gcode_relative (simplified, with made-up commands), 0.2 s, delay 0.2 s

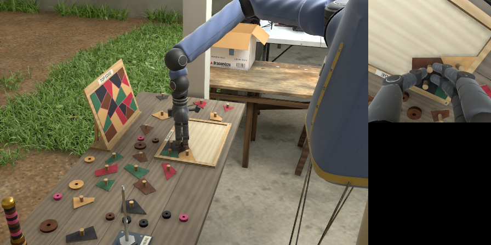R 629 -383 39, -1 0 -100, -32 95 1, 8, tips 0 -16 176, 15 15 178, -15 13 178. Base. Camera 357 1131 966, 15 -87 -48, -99 -17 0

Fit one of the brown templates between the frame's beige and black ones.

G91 G1 X-1.0 Y-2.3 Z6.0 A0.1 B-0.1 C-0.4 S6.0
